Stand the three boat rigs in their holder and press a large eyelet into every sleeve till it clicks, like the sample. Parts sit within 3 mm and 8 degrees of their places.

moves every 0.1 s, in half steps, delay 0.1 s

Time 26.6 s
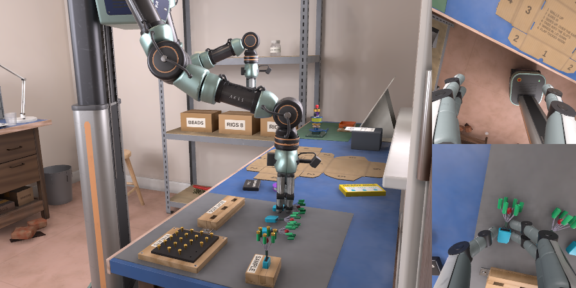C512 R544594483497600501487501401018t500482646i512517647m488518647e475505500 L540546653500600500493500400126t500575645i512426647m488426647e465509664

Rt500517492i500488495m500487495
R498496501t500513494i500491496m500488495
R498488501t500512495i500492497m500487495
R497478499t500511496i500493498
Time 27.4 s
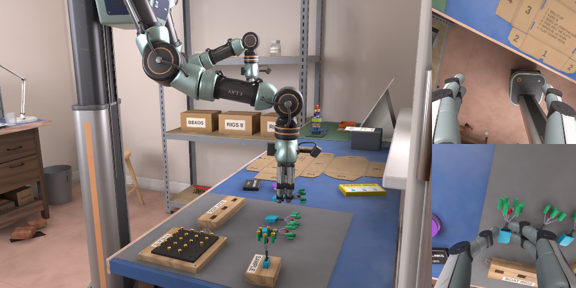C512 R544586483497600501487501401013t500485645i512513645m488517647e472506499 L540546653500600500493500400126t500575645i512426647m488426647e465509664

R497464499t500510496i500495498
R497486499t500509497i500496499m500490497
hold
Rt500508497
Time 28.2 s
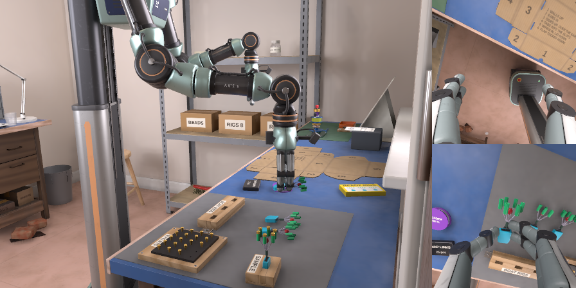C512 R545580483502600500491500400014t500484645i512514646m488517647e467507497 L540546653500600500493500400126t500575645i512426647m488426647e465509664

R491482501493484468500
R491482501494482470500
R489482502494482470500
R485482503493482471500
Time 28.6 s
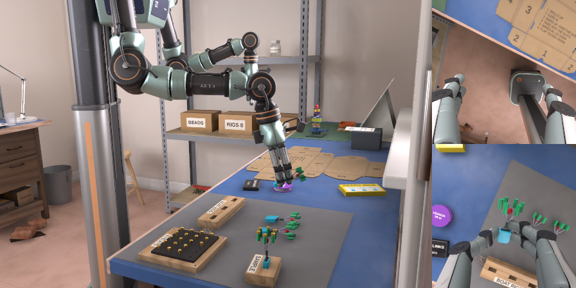C512 R543576483527596496504495400014t500484645i512514646m488517647e449509494 L540546653500600500493500400126t500575645i512426647m488426647e465509664

R479484505493480471500
R475486505494480470500
R470490509494480470500
R465494509494480470500
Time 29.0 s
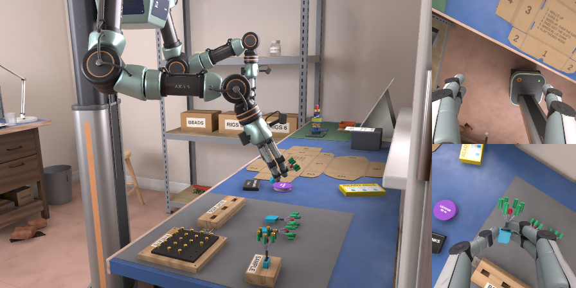C512 R539573484548588497517488402014t500484645i512514646m488517647e433507490 L540546653500600500493500400126t500575645i512426647m488426647e465509664

R462498511497480471500
R459500511499482469500
R457502512498486468500
R456502513499492467500
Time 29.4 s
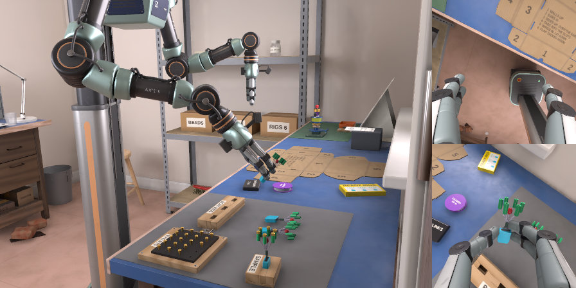C512 R532573486564577502525482405014t500484645i512514646m488517647e421503487 L540546653500600500493500400126t500575645i512426647m488426647e465509664

R454502514503496464500
R454500514503504464500
R456500513504510466500
R460502512505516468500
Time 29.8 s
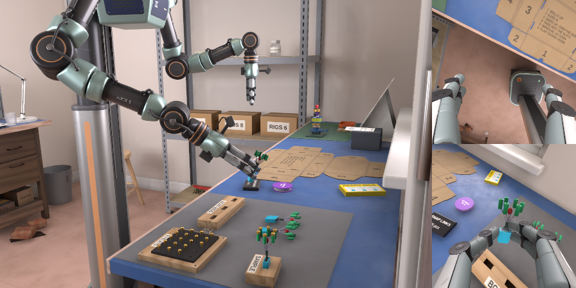C512 R522573490582557503519477405014t500484645i512514646m488517647e406498491 L540546653500600500493500400126t500575645i512426647m488426647e465509664

R465502512504522471500
R470504513505526475500
R472506512506526477500
R477512508503528479500
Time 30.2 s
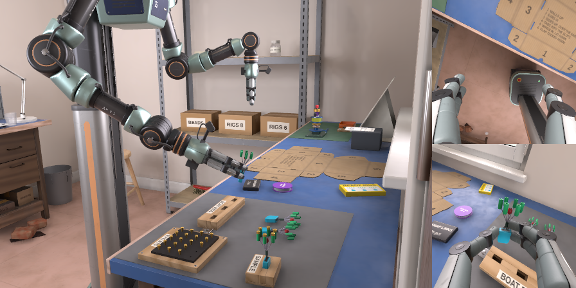C512 R516573491590542491500478402014t500484645i512514646m488517647e402499500 L540546653500600500493500400126t500575645i512426647m488426647e465509664

R481516508502530482500
R486520507500532483500
R490524507497532485500
R494530506495532486500
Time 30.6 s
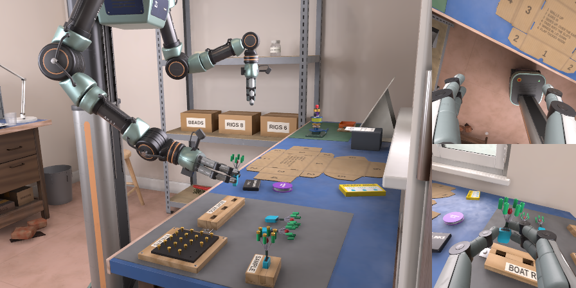C512 R513577492591530471476480405014t500484645i512514646m488517647e403503513 L540546653500600500493500400126t500575645i512426647m488426647e465509664

R498530504493530490500
R499528503496520493500
R498524501
R499512498
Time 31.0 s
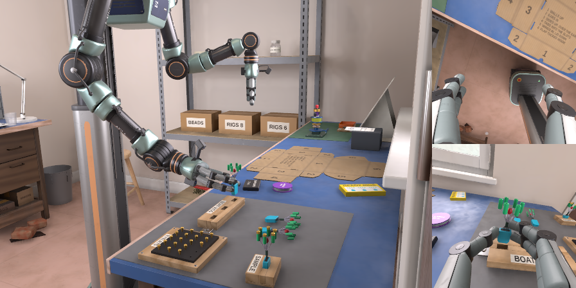C512 R512584493586522454458479412014t500484645i512514646m488517647e413508523 L540546653500600500493500400126t500575645i512426647m488426647e465510664

hold
hold
hold
R498500501
hold
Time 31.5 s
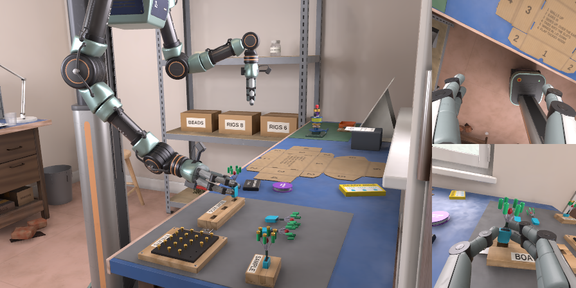C512 R512584493586523454458479411014t500484645i512514646m488517647e413508523 L540546653500600500493500400126t500575645i512426647m488426647e465509664

hold
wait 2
R496500498499498498500
R494502499497496499500
R494504499497496499500
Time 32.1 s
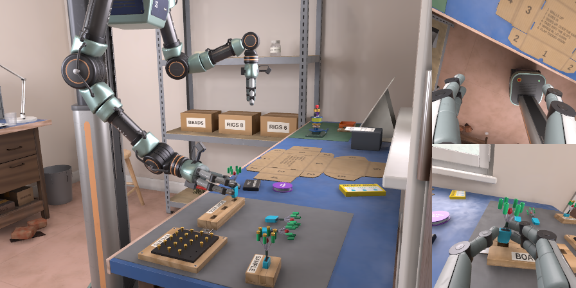C512 R512585493587522455459479411014t500484645i512514646m488517647e413508523 L540546653500600500493500400126t500575645i512426647m488426647e465509664

R496506498
R499506498
R500506500i500498499
R498506501
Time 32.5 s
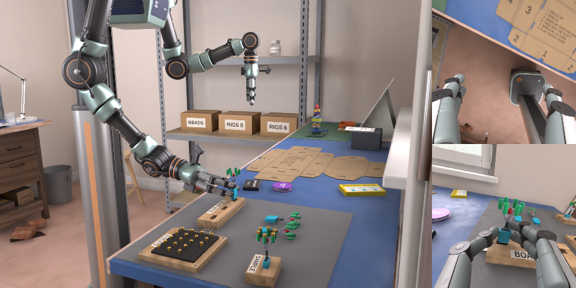C512 R512586493587521456460478411014t500484645i512514646m488517647e414509522 L540546653500600500493500400126t500575645i512426647m488426647e465509664

R497504499
hold
R499500498
hold
